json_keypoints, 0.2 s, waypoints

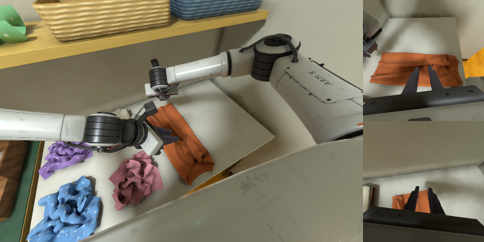R 637 -107 888, 60 -12 -79, -19 -98 1, 30. L 383 -75 902, 23 -58 -78, -93 -37 1, 30. Base. Head -20 52. Camera 140 -25 1311, 58 -21 -79, -34 -94 0
{"right": {"points": [564.4, -92.3, 982.3, 641.3, -82.1, 887.4, 632.0, -131.3, 887.7]}, "left": {"points": [355.1, -4.7, 995.7, 359.3, -83.8, 902.2, 405.7, -65.3, 901.9]}, "base": [0.0, 0.0, 0.000], "head": [-0.347, 0.909]}

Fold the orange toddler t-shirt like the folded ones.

{"right": {"points": [564.9, -112.6, 985.0, 638.8, -91.6, 889.5, 636.4, -141.6, 889.7]}, "left": {"points": [384.3, 13.2, 1000.3, 394.3, -63.5, 905.2, 439.1, -41.4, 905.2]}, "base": [-0.1, 0.0, 0.000]}
